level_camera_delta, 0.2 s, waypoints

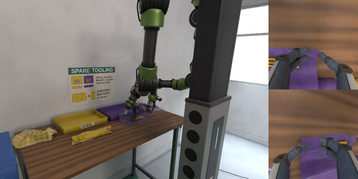R 150 448 1264, -18 96 -22, -59 -28 -76, 27, tips 0 -22 145, 12 22 146, -12 22 146. L -11 461 1108, 0 100 0, -81 0 -59, 27, tips 0 22 146, 12 -21 147, -12 -22 147. Base. Camera 1344, 1 21 98, 100 -4 0

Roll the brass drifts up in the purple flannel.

R505503504496512503499t500500500i500500500m500499500 L503504502500493499501t500500500i500500500m500500500 B500500500
